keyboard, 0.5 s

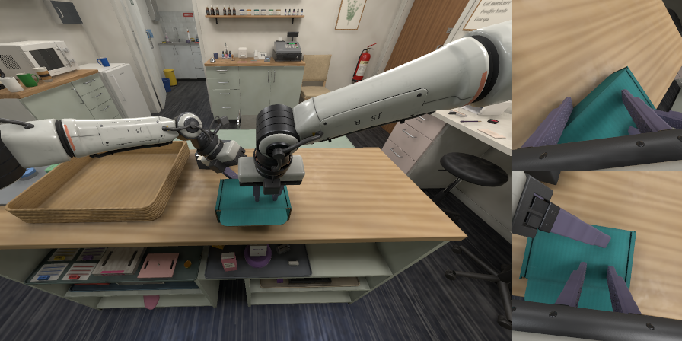R 28 367 311, -1 94 33, 100 0 4, 39. L -8 396 393, 61 79 6, 73 -53 -44, 93. Base. Head 0 41. Camera 446, 0 66 75, 100 0 0

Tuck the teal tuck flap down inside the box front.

R> a21 r12 s48 k5 L> s1 e1
